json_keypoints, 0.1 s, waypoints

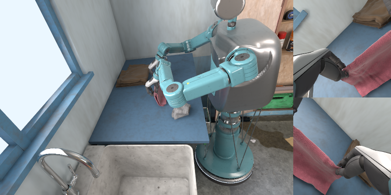R 506 -207 946, -10 0 -100, 99 4 -10, 1, tips 15 34 125, 22 50 126, 4 50 125. L 499 15 946, -10 0 -100, -99 -4 10, 0, tips 15 -34 125, 21 -51 126, 3 -48 125. Base. Camera 316 922 1634, 20 -77 -61, -98 -12 -17
{"right": {"points": [517.8, -206.7, 1065.3, 495.4, -207.3, 946.9, 516.5, -206.4, 944.8], "thumb": [15.0, 33.8, 125.1], "index": [21.7, 50.1, 125.6], "middle": [4.0, 50.1, 125.3]}, "left": {"points": [510.3, 14.9, 1065.7, 488.5, 14.8, 947.3, 508.8, 15.7, 945.3], "thumb": [14.9, -33.8, 125.1], "index": [21.0, -50.5, 125.7], "middle": [2.7, -47.9, 124.7]}, "base": [0.0, 0.0, 0.000]}

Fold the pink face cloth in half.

{"right": {"points": [542.4, -207.4, 1039.5, 520.8, -207.9, 921.1, 540.7, -207.1, 919.1], "thumb": [20.9, 77.1, 102.3], "index": [17.1, 21.5, 109.7], "middle": [5.2, 37.3, 117.5]}, "left": {"points": [534.6, 14.4, 1039.7, 513.0, 14.3, 921.3, 532.9, 15.1, 919.3], "thumb": [20.7, -76.4, 102.5], "index": [18.1, -22.7, 110.4], "middle": [5.8, -35.7, 117.0]}, "base": [0.1, 0.7, 0.000]}
